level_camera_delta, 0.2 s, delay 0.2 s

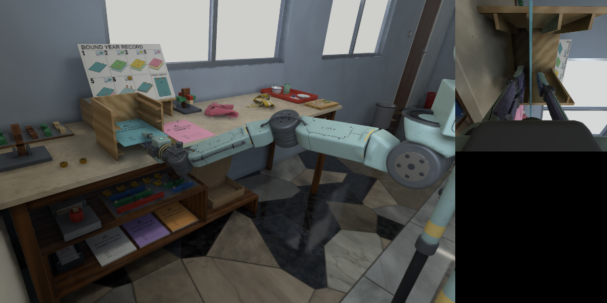R -293 437 1016, -67 0 75, 0 -100 0, 22. Base. Camera 521, 3 42 91, 100 -6 0

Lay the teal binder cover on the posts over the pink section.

R501500500500500500478 B500500500
